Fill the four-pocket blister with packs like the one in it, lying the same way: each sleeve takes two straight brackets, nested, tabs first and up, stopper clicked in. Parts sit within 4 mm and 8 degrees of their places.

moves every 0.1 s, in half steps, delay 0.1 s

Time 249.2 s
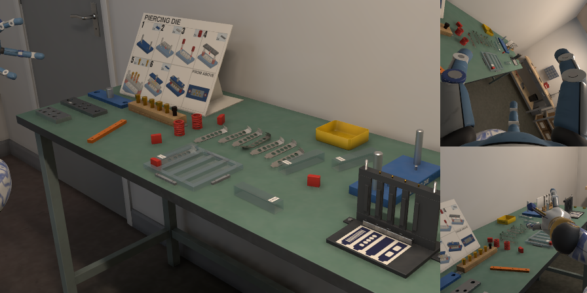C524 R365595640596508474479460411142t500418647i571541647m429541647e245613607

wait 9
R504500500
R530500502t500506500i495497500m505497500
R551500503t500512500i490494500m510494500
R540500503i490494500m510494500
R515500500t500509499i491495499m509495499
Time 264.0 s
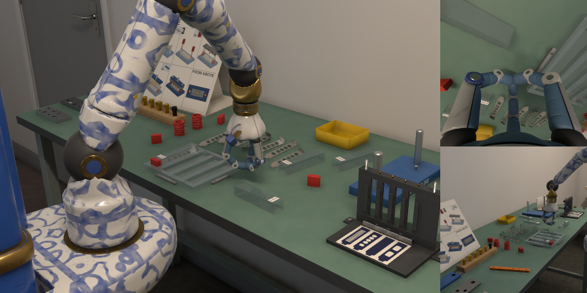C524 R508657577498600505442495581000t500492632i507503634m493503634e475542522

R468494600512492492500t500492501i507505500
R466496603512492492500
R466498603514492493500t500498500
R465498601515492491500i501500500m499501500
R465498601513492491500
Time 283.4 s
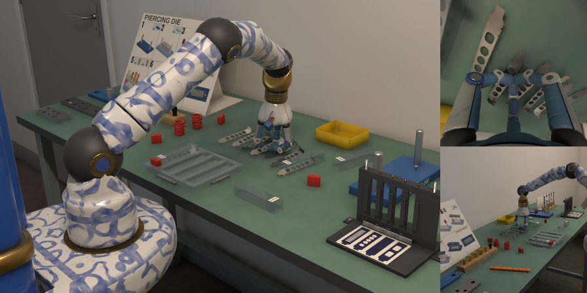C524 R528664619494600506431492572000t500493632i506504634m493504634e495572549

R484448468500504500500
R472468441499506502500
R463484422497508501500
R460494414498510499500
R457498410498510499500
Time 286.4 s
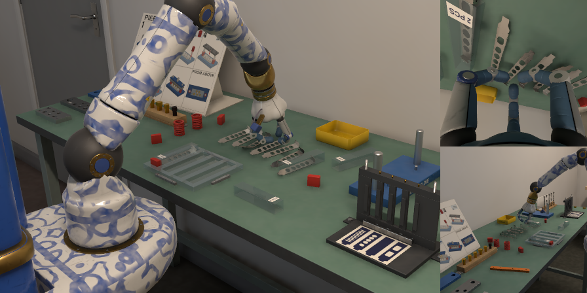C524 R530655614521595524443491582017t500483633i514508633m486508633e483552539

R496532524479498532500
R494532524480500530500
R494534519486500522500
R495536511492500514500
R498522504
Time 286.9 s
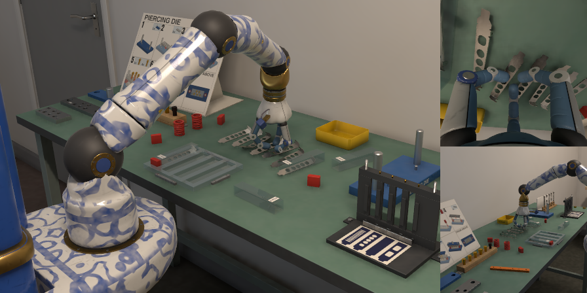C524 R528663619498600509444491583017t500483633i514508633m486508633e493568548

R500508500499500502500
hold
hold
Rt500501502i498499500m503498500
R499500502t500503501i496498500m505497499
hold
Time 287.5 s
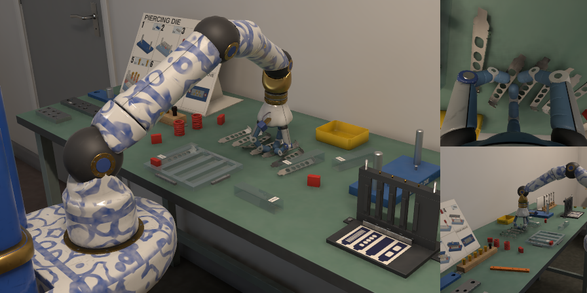C524 R528665620495600508445491583016t500484631i514508633m486508633e494571550

Rt500503501i496497500m505497500
Rt500503501i496497500m504497500
R500500500t500503501i496497500m504497500
Rt500503501i495497500m505497500
Rt500504501i495497500
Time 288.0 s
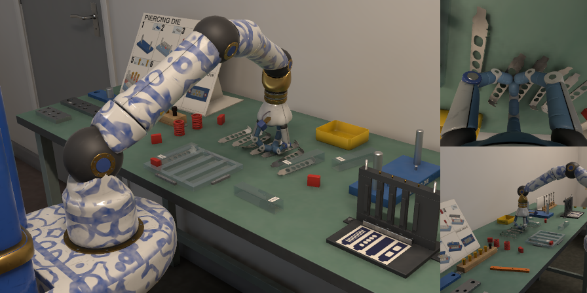C524 R527665620495600508445491583003t500490632i508505633m493505633e494571550

R501500498t500504501
Rt500504501
Rt500500499i497497497m503497497
R501502498t500503498i493495495m507495495
hold
R501500498
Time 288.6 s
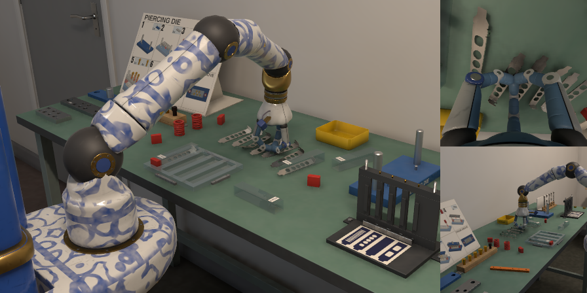C524 R527665620495600508445491583000t500492632i507504634m494504634e494571550

hold
hold
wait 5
R500496500
R500490500
R500484500
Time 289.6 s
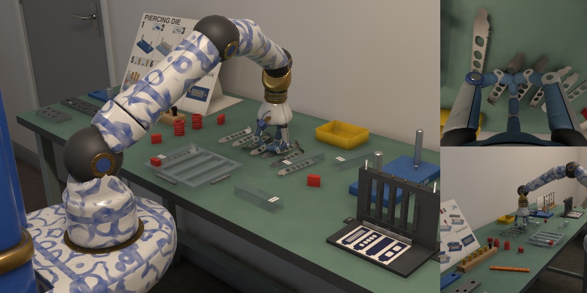C524 R528664620495600508445491583000t500492632i507504635m494503635e494571549

R500480500
R500474500
R500474500
R500482500
hold
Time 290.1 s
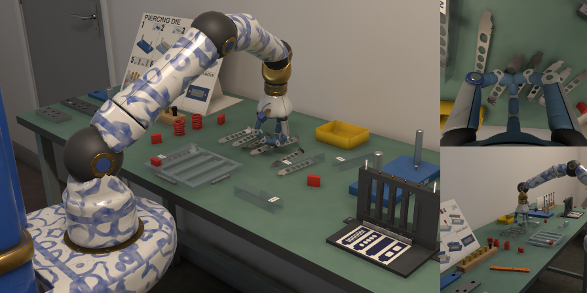C524 R528659620495600508445491583000t500492632i507504635m494503635e493568549

hold
hold
R487488475
R476476447498500499500
R466478425
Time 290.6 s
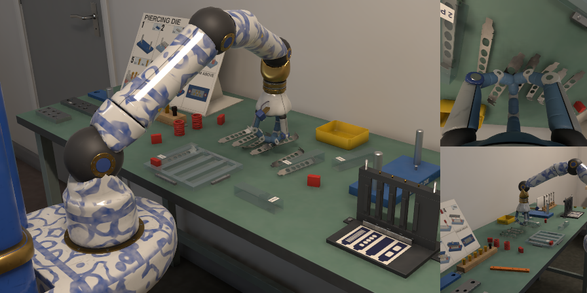C524 R526657616495600508445491583000t500492632i507504635m494503635e492566547

R460492414496500498500
R456498408
R455498405496498500500
R457498406
R458500409496500500500
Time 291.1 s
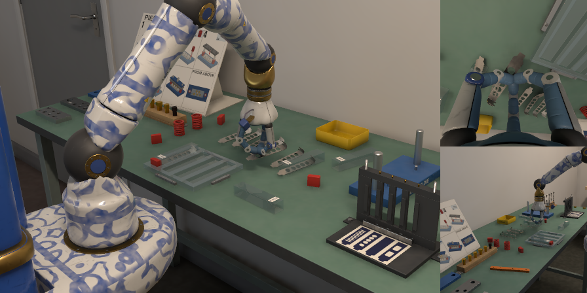C524 R515655593497600505444494583000t500492632i507504635m494503635e483550532

R460508418
R465514432
R481512460497500501500
R493504486
hold
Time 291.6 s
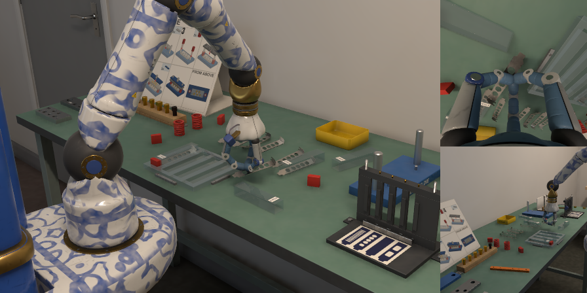C524 R507657576498600504444495583000t500492632i507504635m494503635e474541523

hold
R509522504500498500500
R517542506498496499500
R523534508
R521514507
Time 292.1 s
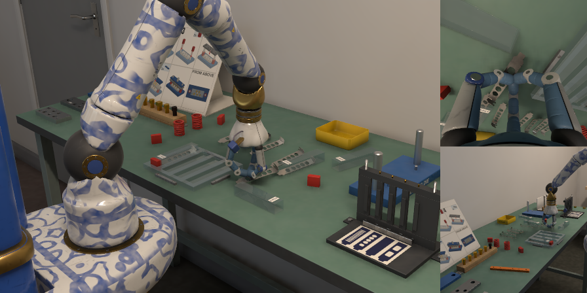C524 R510663577497600503443496582000t500492632i507504635m494503635e478544525

R516502507
R517500510
R521498516
R529498522
R540500527501500498500
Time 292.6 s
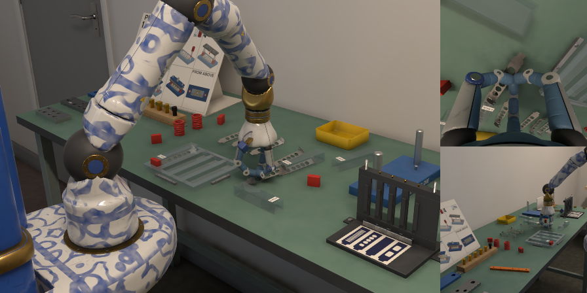C524 R515663580497600503443496582000t500492632i507504635m494503635e482547527

R546500525
R530502516503500497500
R510504507504500495500
hold
hold
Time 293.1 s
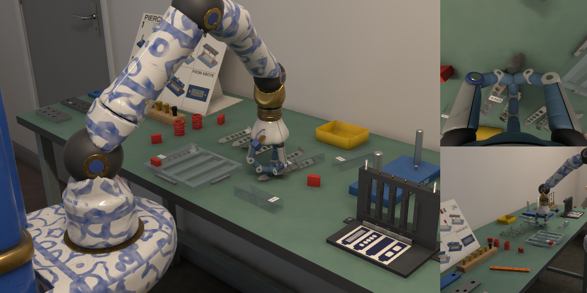C524 R523664585499600505443496582000t500492632i507504635m494503635e487551529

R500500500
hold
hold
R499500502t500499499i498499496m502499496
R498498504t500492501i506504498m494504498
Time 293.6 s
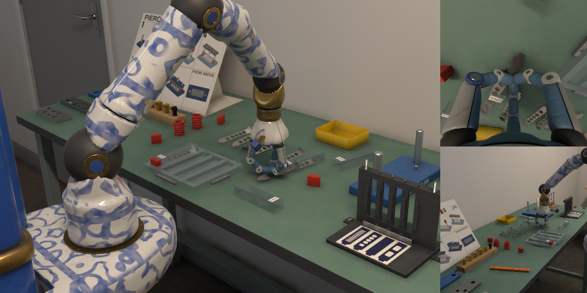C524 R523664585500600505443496582000t500492632i507504635m494503635e486551529

R496496505t500487501i511507498m489507498
R496494505t500488501m489507500
R496494505i508504500m492505500
R497494503500496500500m496502500
R493496492498486499500
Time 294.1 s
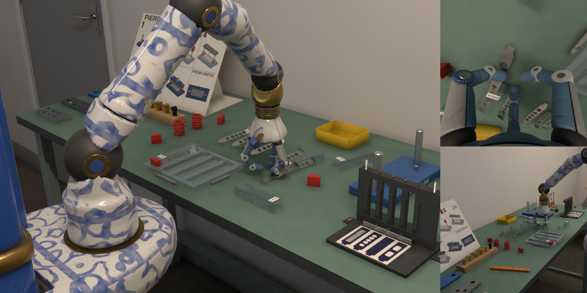C524 R522663586500600505443496582025t500479633i517510632m483510633e486551530

R487498481498474499500
R483498475496468498500
R483498475496466498500
R482500477496466498500
R482500477496466500500
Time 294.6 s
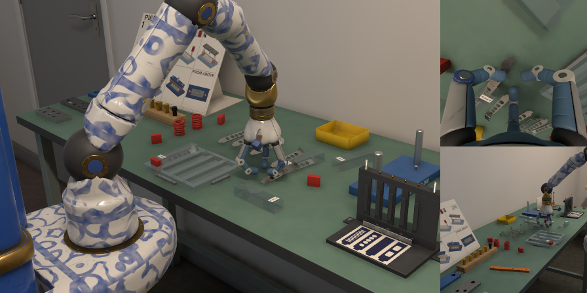C524 R518662581500600503426498567026t500479633i518510632m482510633e484548526

R484498477496466500500
R486498478497470501500
R490500484498482499500
hold
hold
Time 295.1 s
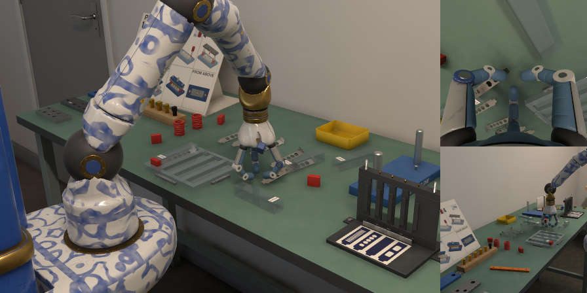C524 R514662576501600500410501544026t500479633i518510632m482510633e482546523

R500500500499500502500
hold
hold
R508506493500488500500
R513514486500478500500
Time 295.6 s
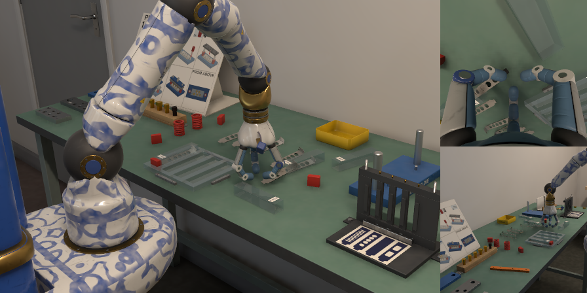C524 R514662575500600500410500543026t500479633i518510632m482510633e482546523

R511520485500478500500
R508520488500484500500
R503512493
R501504498
hold
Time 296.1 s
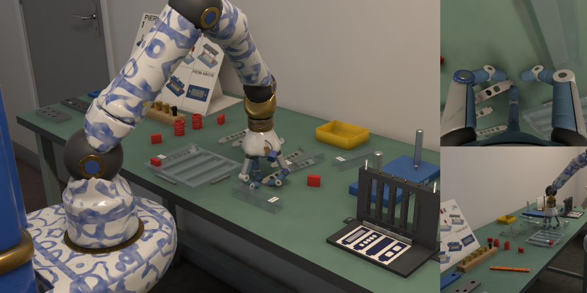C524 R517666573500600500405500530026t500479633i518510632m482510633e486549521

hold
Rt500503500i498499500m502499500
Rt500506500i496498500m504498500
R500502500
Rt500504500i496498500m504498500
R500502500t500504500i496498500m504498500
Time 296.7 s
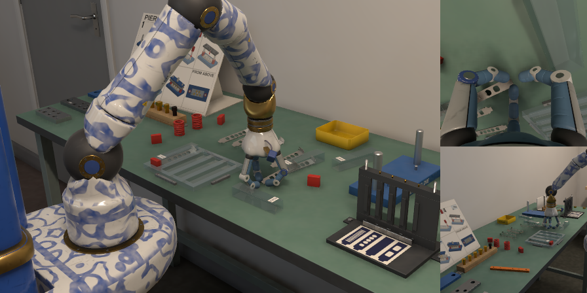C524 R517666573500600500405500530018t500484632i515508632m485509632e486549521

Ri496498500m504498500
Rt500499500i496498500m499500500
Ri496498500m499500500
Ri496498500
Ri496498500
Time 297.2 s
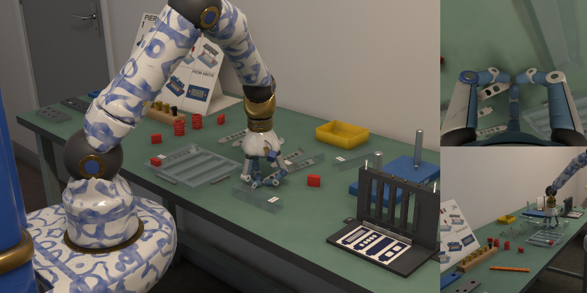C524 R517667573500600500405500530012t500485632i510506632m487508632e486549521

Ri496498500
Ri496498500
Ri501500500m500499500
Rt500502499i499499498m503498498
Rt500503498i498499497m504497497
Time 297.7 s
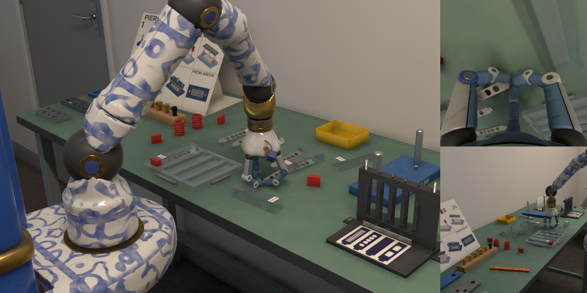C524 R517667573500600500405500530009t500485632i506503632m487508632e486549521

Rm504497498
Rt500503499
Ri499499500
hold
R499500502i499499500
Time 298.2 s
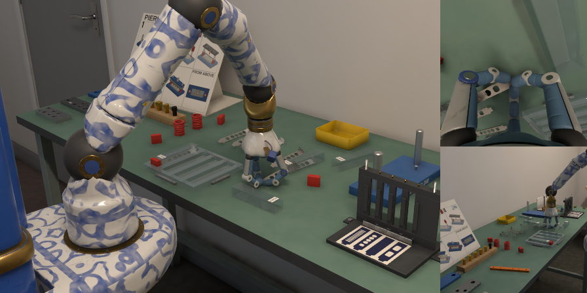C524 R517667573500600500405500530005t500485632i504502629m489507631e486549522

R497498507500508500500t500504498
R496496514500516500500
R495494515500518500500
R493494515500518500500
R496496509500512500500
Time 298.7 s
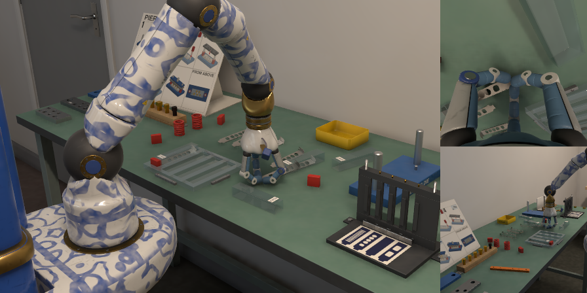C524 R516666575500600500408500540004t500486632i503501629m489507631e485549523

R498498504
hold
hold
R509498509500496500500i499500500m501496500
R519498515500494500500
R529500522500494500500
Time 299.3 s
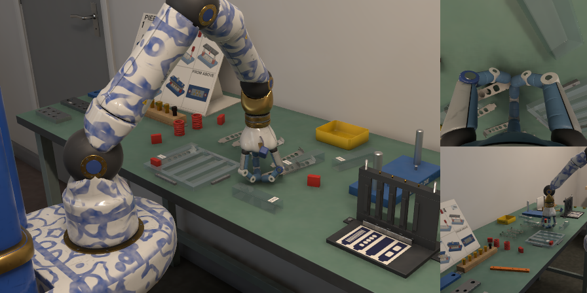C524 R515665576500600500410500543004t500486632i503501629m489508631e485549524

R537500525501494498500
R541500525501494498500
R538500524500494500500
R524500515
Rm504497497
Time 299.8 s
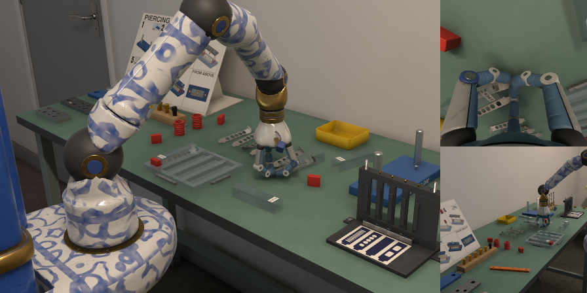C524 R524665583500600500408500538004t500486632i502501630m488507632e491555527

hold
hold
Rt500501500i502501502m501499500
Rt500491507i514508509m491504507
Rt500478512i529517515m478511513
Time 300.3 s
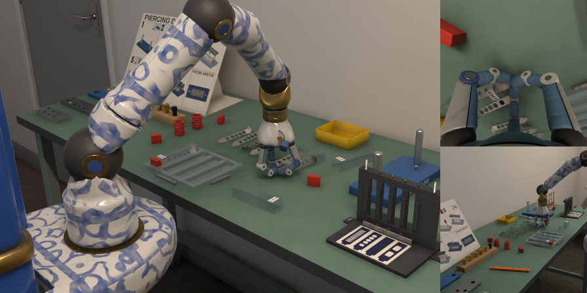C524 R526665584500600500407500537004t500486632i502501630m489507631e492555528

Rt500473511i532519513m475514512
Rt500477507i525515508m479512508
Rt500482503i522512505m481511505
Rt500487501i519511504m484509504
Rt500491500i518510504m484509504
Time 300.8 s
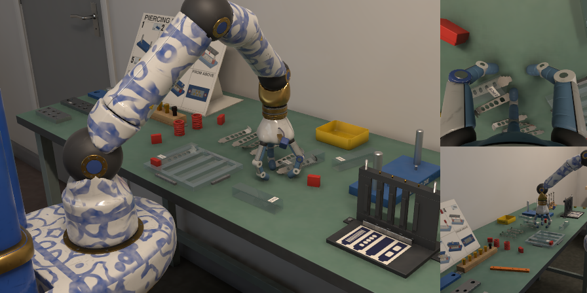C524 R526664584500600500407500537053t500463643i528517643m471517643e491555528

Rt500496498i516509503m486508503
R498516499500500500500t500502501i515508503m486507503
Rt500503502i514507502
hold
R496516498t500502501i511506502
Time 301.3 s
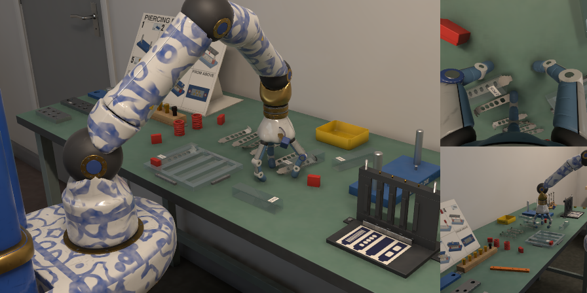C524 R527663584500600501407499537073t500455644i538522645m462522645e491555527

R493510497i508505503m492504502
R496492494499498497500m494504501
R501464492502496496500i504503502m497503501
R515450482507488494500i497499500m505498499
R530462468511476494500i491495498m508496499
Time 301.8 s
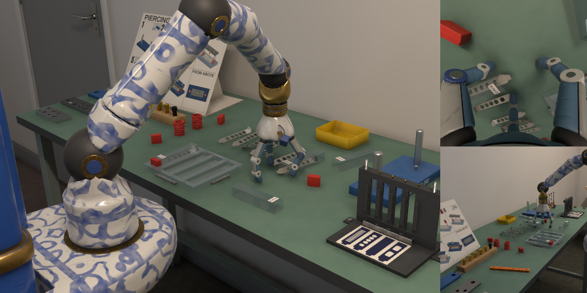C524 R526660583500600501407500536085t500457645i548527648m453526647e489552525

R543482458515470491500i491495498m508496499
R548488458516468490500m505497499
R544490456516468490500i497498499
R546490457515468487500
R546490457515468487500
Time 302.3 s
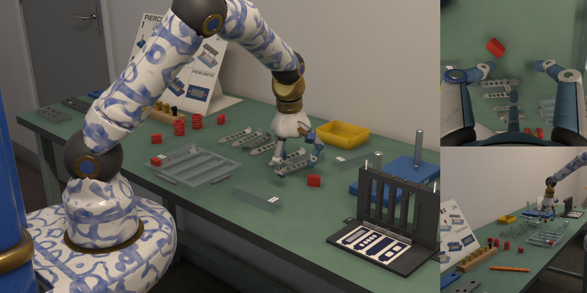C524 R535654575506599513401504513072t500457645i539522646m462522646e488549511

R543490458516468485500
R535492467512476488500
R516496483
hold
R500500500500500500500
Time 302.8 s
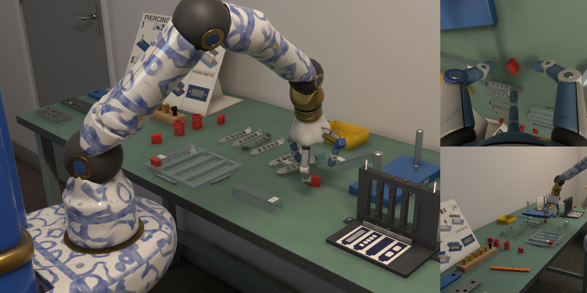C524 R546651565511595528402515489071t500457645i538522645m462522645e489551498

hold
hold
Rt500511501i491495503m510494501
Ri492496503
Rt500509501i492495503
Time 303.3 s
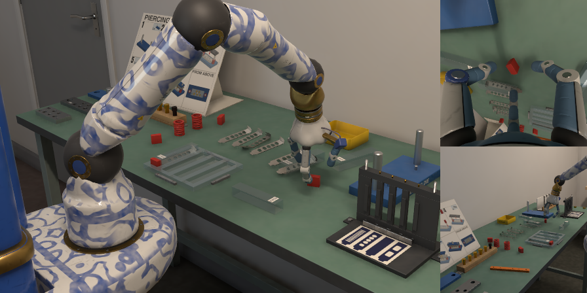C524 R546651565511595528402515489062t500462646i535520647m466519646e489551498

Ri491495502
Ri490494501
Ri489494500
Ri487493498
Ri487493497
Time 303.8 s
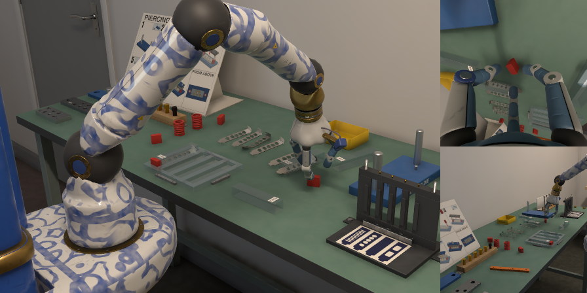C524 R546651565511595528402515489044t500468647i523513649m472516646e489551498

hold
hold
R499526502500502500500
R497548503498504499500
R499548502
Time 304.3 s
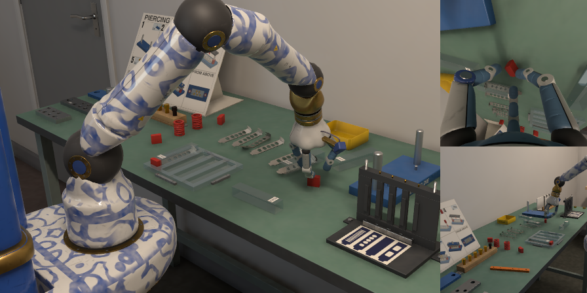C524 R546653565511595528402515489035t500468647i510506646m472516646e490552498

R497534501500502500500
R498518499
hold
R500500500
hold
Rt500510500i497498500m507496501
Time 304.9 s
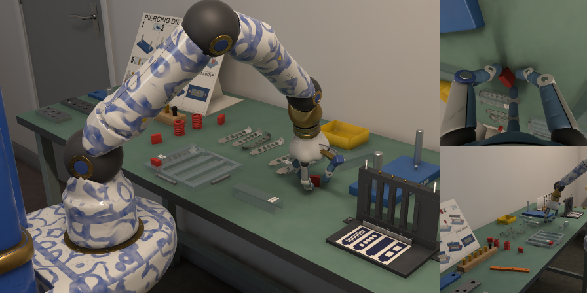C524 R546661566512596527401515491035t500468647i510506646m472516646e493554500

Rt500511500
Rm507496500
Rm506497499
Rt500504499m509495498
Rt500506499m509494498
